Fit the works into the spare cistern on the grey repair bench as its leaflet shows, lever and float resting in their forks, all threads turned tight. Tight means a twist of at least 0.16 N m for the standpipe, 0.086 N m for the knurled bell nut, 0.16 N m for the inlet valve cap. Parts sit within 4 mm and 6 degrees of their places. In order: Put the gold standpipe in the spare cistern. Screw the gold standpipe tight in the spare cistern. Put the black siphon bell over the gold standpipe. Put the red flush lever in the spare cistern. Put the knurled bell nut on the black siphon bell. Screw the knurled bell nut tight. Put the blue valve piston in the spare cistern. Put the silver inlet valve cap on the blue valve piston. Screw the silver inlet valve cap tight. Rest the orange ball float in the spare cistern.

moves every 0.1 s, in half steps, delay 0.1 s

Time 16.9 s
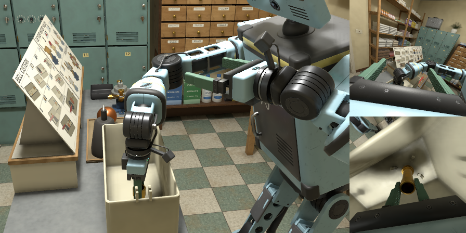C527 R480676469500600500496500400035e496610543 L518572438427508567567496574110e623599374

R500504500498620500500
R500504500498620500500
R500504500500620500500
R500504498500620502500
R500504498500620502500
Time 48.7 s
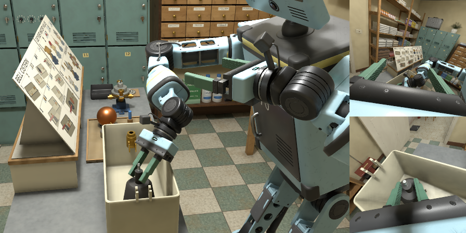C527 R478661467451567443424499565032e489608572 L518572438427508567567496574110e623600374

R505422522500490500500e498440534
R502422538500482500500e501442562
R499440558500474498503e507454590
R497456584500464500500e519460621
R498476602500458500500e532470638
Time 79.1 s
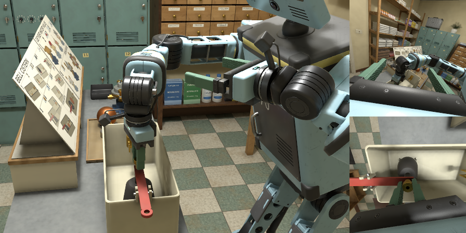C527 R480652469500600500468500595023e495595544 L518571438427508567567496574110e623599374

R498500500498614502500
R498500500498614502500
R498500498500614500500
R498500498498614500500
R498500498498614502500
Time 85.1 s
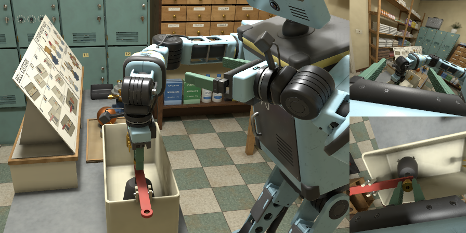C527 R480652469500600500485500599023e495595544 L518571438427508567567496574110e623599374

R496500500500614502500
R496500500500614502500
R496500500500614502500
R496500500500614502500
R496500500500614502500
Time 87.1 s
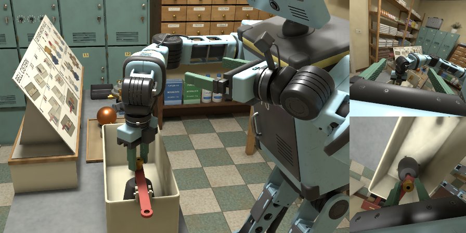C527 R479652468499600500546501589037e495594544 L518572438427508567567496574110e623599374

R500500500502382500500
R500500500502382500500
R500500500500380500500
R500500500500382500500
R500500500500382500500
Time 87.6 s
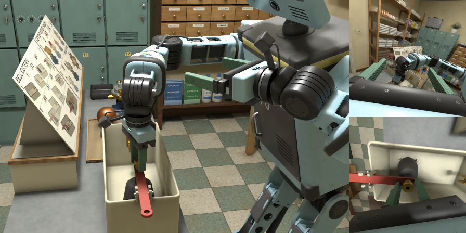C527 R479652469499600500440500580037e495595544 L518572438427508567567496574110e623599374

R500500500502380500500
R500500500502382500500
R500500498500382500500
R500502500500380498500
R500502502502380498500
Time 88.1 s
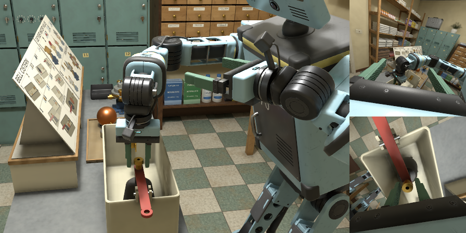C527 R479652468499600500402499482037e495596544 L518572438427508567567496574110e623599374

R500500500500382500500
R500498500500382500500
R500500500500380500500
R500500500502380500500
R500500500502382500500
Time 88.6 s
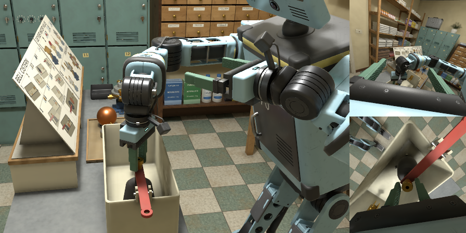C527 R479652469499600500473500404037e495597545 L518572438427508567567496574110e623599374

R500500500500394500474
R500500500500436500500
R500500500500478500500
hold
R500500500500512500500
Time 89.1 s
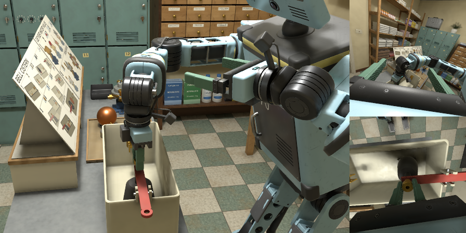C527 R479652469499600500534500406024e495597545 L518572438427508567567496574110e623599374

R500500500500554500500
R500500500500596500500e502492498
R500500500500616500500
R500500498500620500500
R500500498500620500500
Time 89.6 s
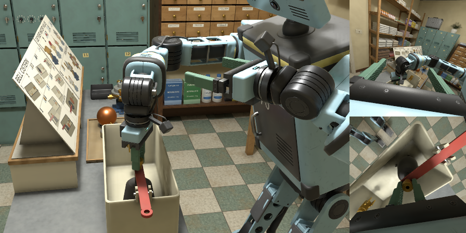C527 R479652469499600500465500406024e495596544 L518571438427508567567496574110e623599374

R500500498498620500500
R500500498498618502500
R500500498498618502500
R498500498498620502500
R498500496498620502500
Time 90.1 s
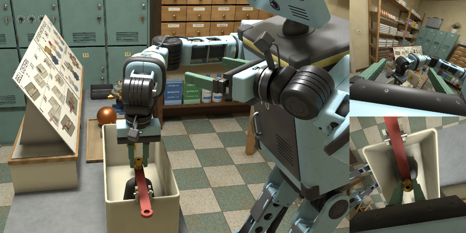C527 R480653469500600500400500490024e495596544 L518572438427508567567496574110e623599374

R498500496498620502500
R498500496498618502500
R496500498498618502500
R498500498498620502500
R498500500500620500500
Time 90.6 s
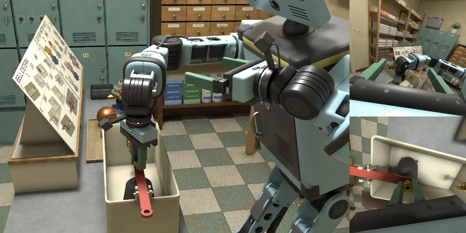C527 R480653469499600500447500585023e495595544 L518572438427508567567496574110e623599374

R498500498500620500500
R498500498500620500500
R498500498498618502500e500488500
R498500498498618502500
R498500498498620500500
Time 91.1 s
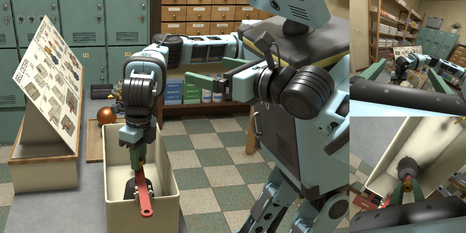C527 R480653469499600500553500585023e495594544 L518572438427508567567496574110e623599374

R498500498498620500500
R498500500500610500500
R498500500500570500500
hold
hold
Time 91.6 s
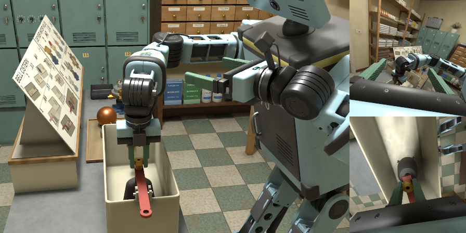C527 R480653469500600500598500518025e495593544 L518572438427508567567496574110e623599374

R496500500500504502510
hold
R498500500500502500500
hold
hold
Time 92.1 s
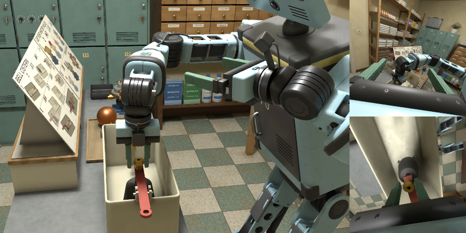C527 R479653469499600500599501516035e495593544 L518572438427508567567496574110e623599374

hold
R500478500
R500458504
R497460526
R493478552500498500500
R487492581
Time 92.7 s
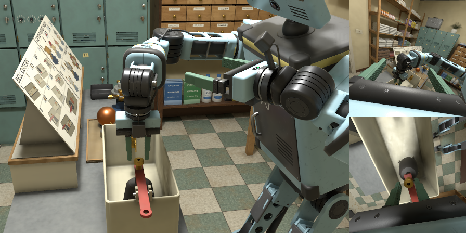C527 R479646471499600500599501516035e494589547 L518571438427508567567496574110e623599374

R484500601500498500500
R483508617500496498500
R483510625500494498500
R483514629502494500500
R481514631502494500503
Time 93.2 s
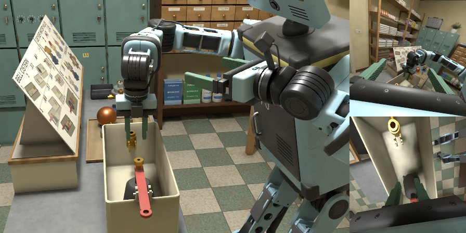C527 R475646498499600499598501519035e489589575 L518572438427508567567496574110e623599374

R481516629500494498500
R481516629500494498500e525506615
R481516629502494500500e534502610
R481516627504494502500
R479518629514494505500
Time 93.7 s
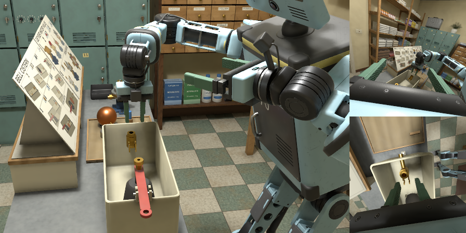C527 R470651533499600500597501524038e494591607 L518572438427508568567496574110e623600374

R479524633526496507500
R479520633535496512500
R478522635539494514500
R478524635541494514500e528500538
R478526635543496514500
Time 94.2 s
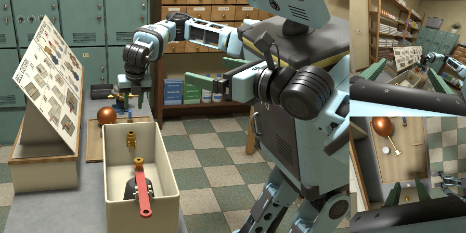C527 R464656570490597523595503530038e504593626 L518572438427508567567496574110e623599374

R475528634541496514500
R477532631541496514500
R477540627543496514500
R479548621541496512500e515518515
R482558601533496510500
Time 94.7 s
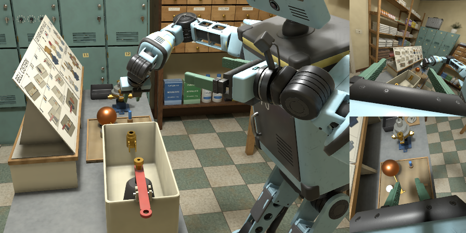C527 R458665606478580556594502535038e512597636 L518571438427508567567496574110e623599374

R484562577523498509500
R491558547512500505500
R495544520
R498524506502498502500
R498508500
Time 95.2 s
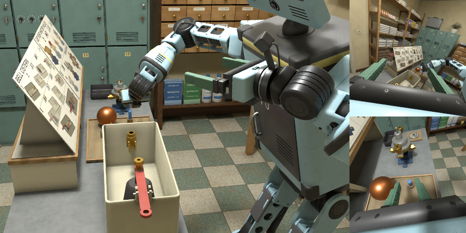C527 R455679624473567569593500536038e513602636 L518572438427508567567496574110e623599374

hold
hold
R500500500
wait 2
R497506512
R491514527500502498500
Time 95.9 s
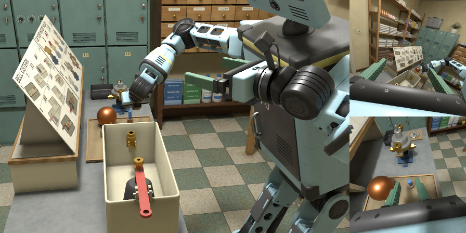C527 R455680624472567569593500537038e513603636 L518572438427508567567496574110e623599374

R491526527
R493534518
R497534512
R496526508
R498514504
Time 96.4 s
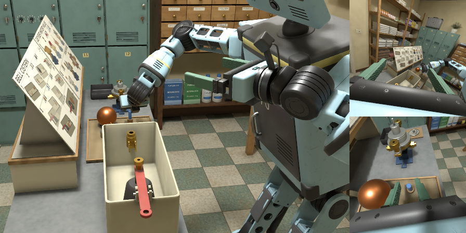C527 R453687629474567569593499536038e513605635 L518572438427508567567496574110e623599374

hold
hold
R502500500500500500462
hold
hold
hold
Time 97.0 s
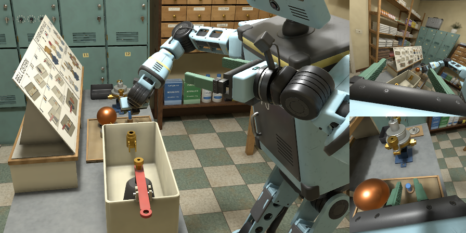C527 R453689630473567569593500536024e512606635 L518572438427508567567496574110e623599374

hold
hold
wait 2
R500476500e502484504
R500450498500498500500
R501430484500494500500
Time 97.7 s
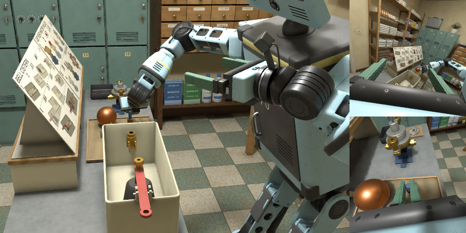C527 R453687630473567569593499536012e513605636 L518572438427508567567496574110e623599374

R504420466502490500500
R506416436502478500500
R507422409500466500500
R508430391500460500500e492474492
R509436383500458500500e481472483
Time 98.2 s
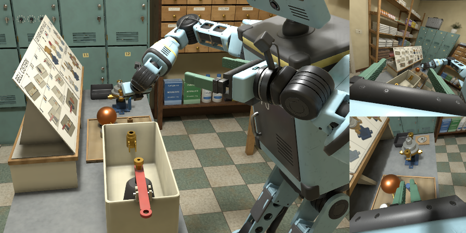C527 R455667617462567564586500551012e516599639 L518572438427508567567496574110e623599374

R511442377500456500500e472476472
R513450377500456500500e470478470
R513452373498456500500e466476460
R513456373498456500500e463474454
R513458369500456500500e459472444
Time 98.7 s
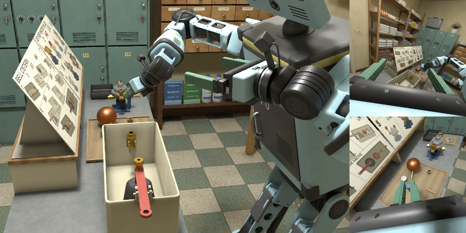C527 R458651584439567543558500581012e509592632 L518571438427508567567496574110e623599374

R515460369500456500500e461472440
R517464367498456500500e462472434
R517470369498458500500e464474430
R515478383500468500500e466482424
R512486401500480500500e472486423
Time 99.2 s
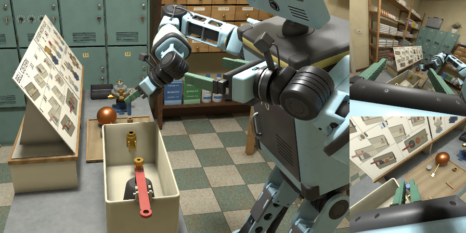C527 R462641548427567515521501598012e498584614 L518572438427508567567496574110e623600374

R510506431
R506518458
R503516482
R500504496498498500500
hold
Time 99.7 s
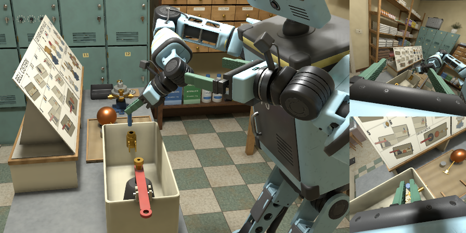C527 R465642531426567509512500599012e493584599 L518572438427508567567496574110e624599374

R500500502500500500500
hold
hold
R504516502502500500500
R508530506504500498500
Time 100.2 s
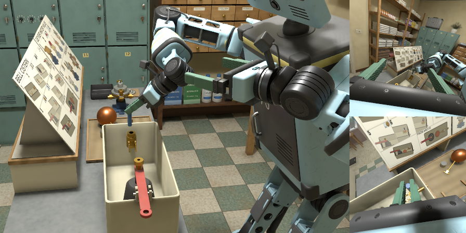C527 R465642531426567508512501599012e493584600 L518572438427508567567496574110e624599374

R506532504
R502524502
R500520500
R500522500
R500532502e496512492
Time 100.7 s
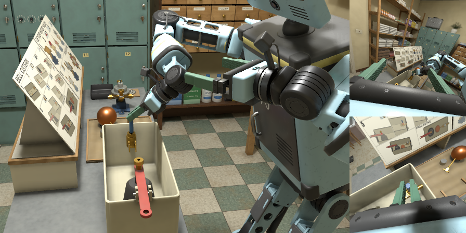C527 R466649532427567509512499599012e492588599 L518572438427508567567496574110e624599374

R500542502e496518492
R500542502e496522492
R500534502e498518492
R500524502
hold
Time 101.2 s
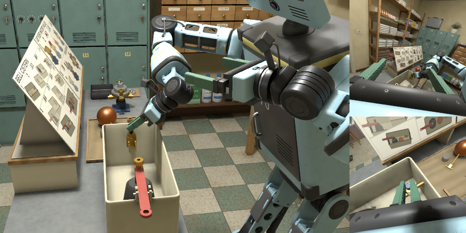C527 R466657532427568509512500599012e491593597 L518572438427508567567496574110e623599374

hold
hold
R500500502500500500512
hold
hold
hold
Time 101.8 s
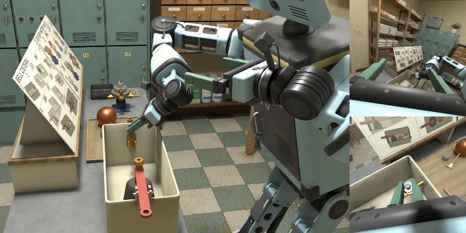C527 R466659532427567509512500599024e491593597 L518572438427508567567496574110e623599374

hold
hold
R500480500
R496460506502500498500
R487460525503496490500
R476472543507490482500
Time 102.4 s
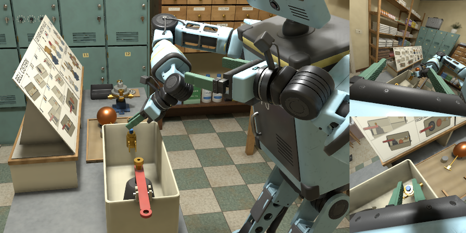C527 R465654533428568509511498599024e491591599 L518572438427508567567496574110e623599374

R469484558512480469500e534470578
R466492568518470459505e541470580
R464498572521462455500
R464502574519456455505
R464502572515454455500
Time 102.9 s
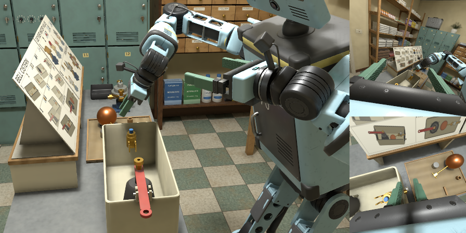C527 R456651550452588506483484597033e500584618 L518572438427508567567496574110e623599374

R466504570512454457504
R466506568508452458500
R466508570506450460505
R464514574504448464500
R460522576502444470504
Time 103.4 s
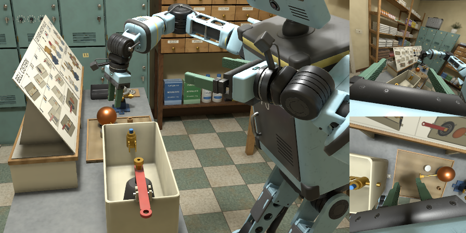C527 R446653570488599501438492578042e505586626 L518572438427508567567496574110e623599374

R454540579501438482500
R450558581500434494500e490528493
R454578573500432500500e489532491
R463594558502432502500
R476600537502444502500
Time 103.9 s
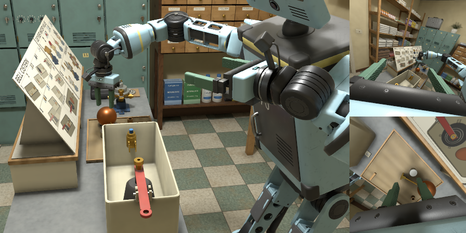C527 R434668590500600499405501530046e503593623 L518572438427508567567496574110e623599374

R487596519500462502500
R494578506500478502500
R498556502
R498530500
hold
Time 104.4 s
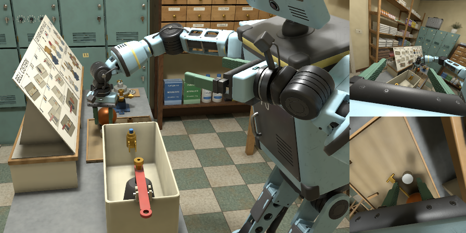C527 R432688595500600500400500505046e500604619 L518572438427508567567496574110e623599374

hold
hold
hold
R502514502
R504528502
R502540502
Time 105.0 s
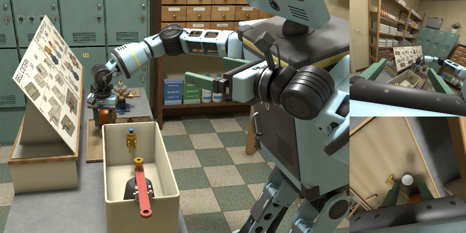C527 R432691595500600500400500505046e500605618 L518572438427508567567496574110e623599374

R500540500
R500536500
R500524500
R500512500
hold
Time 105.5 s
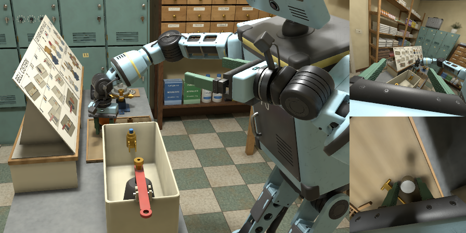C527 R432699595500600500400500505046e499610616 L518572438427508567567496574110e623599374

hold
R500500502500500500476
hold
hold
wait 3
R500478500
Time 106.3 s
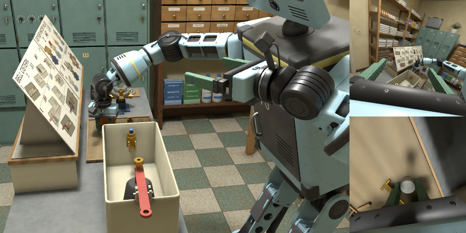C527 R432700595500600500400500505035e499611616 L518572438427508567567496574110e623599374

R500452498500494500500
R502422496500478502500e505452522
R507406490500458500500
R509400483500438500500
R515404475502422498500
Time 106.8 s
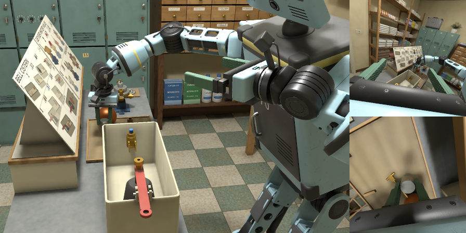C527 R433685594499600500401499489035e501602620 L518571438427508567567496574110e623599374

R520410467502414500500
R524414457500412500500
R529424446500410498500
R535432438500410498500e500470496
R538444430500412500500e498472492
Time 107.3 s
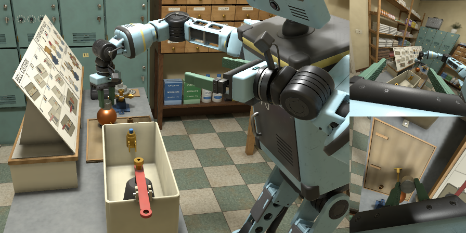C527 R438661584499600500438500422035e503593624 L518572438427508567567496574110e623599374

R542450426500412500500e495476488
R544462421502412498500e491484482
R546468419500412498500e484484473
R545476417500412500500
R545476415500412500500
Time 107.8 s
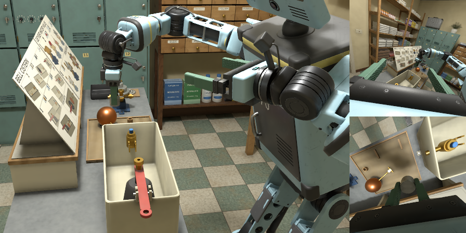C527 R450649563500600500517500401035e501587621 L518572438427508567567496574110e623599374

R549482415500412498500
R549484415500416500500
R545492417500434500500e479488451
R542500422500454500500e481486451
R531512442500476500500
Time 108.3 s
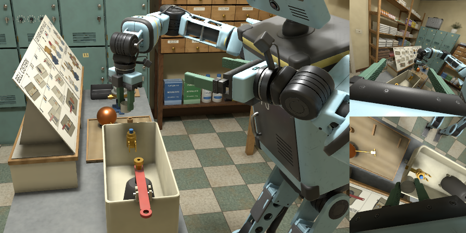C527 R463644540499600500581501441035e496584610 L518572438427508567567496574110e623599374

R518518467500492500500
R509514487
hold
R500500500
hold
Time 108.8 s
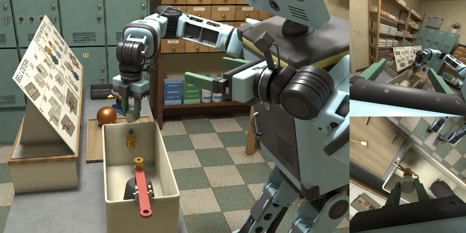C527 R468647532499600500587501450035e494584604 L518572438427508567567496574110e623599374

hold
R498520498
R498538498500500498500
R498544500
R498540500
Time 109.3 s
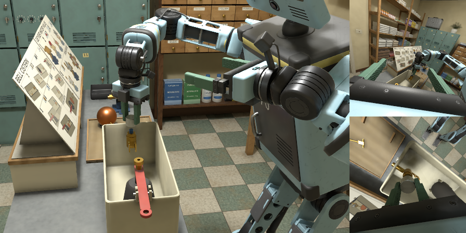C527 R467653531500600500587500450035e493586603 L518572438427508567567496574110e623599374

R500532500
R500522500
R500516500
R500516500
R500510500
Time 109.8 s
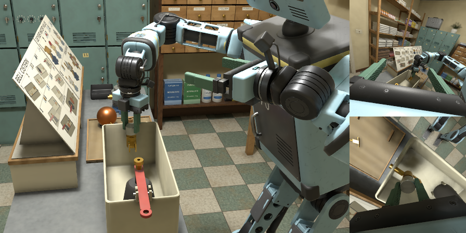C527 R467660531500600500587500450035e493590603 L518572438427508567567496574110e623599374

hold
hold
R498506500500550500500
R498506500500598500500e500496498
R498506500500618500500
